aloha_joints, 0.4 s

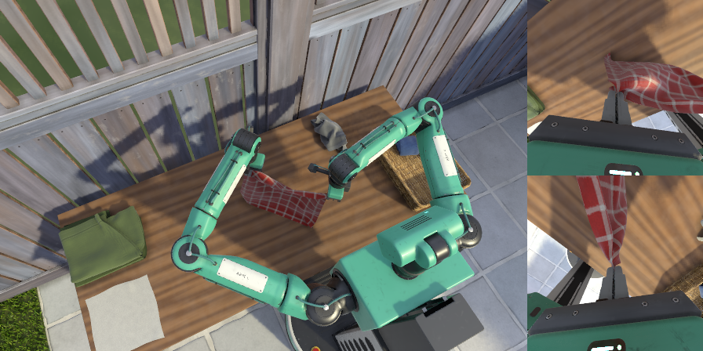R joints 103 18 -82 120 106 -94 52, 382 11 1105, -1 0 -100, 79 -62 -1, 1. L joints 106 47 -90 100 103 -100 14, 580 248 1130, -1 1 -100, -65 -76 0, 2. Torso joints 638. Base. Camera 34 459 2326, 39 -19 -90, -43 -90 1
[1.851, 0.820, -1.577, 1.746, 1.792, -1.739, 0.241, 0.01, 1.792, 0.312, -1.436, 2.097, 1.858, -1.632, 0.901, 0.01, 0.638, 0.000, 0.000, 0.000]

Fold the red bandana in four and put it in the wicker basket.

[1.820, 0.755, -1.614, 1.685, 1.762, -1.683, 0.233, 0.02, 1.745, 0.376, -1.474, 2.098, 1.796, -1.623, 0.828, 0.02, 0.636, 0.000, 0.000, 0.000]
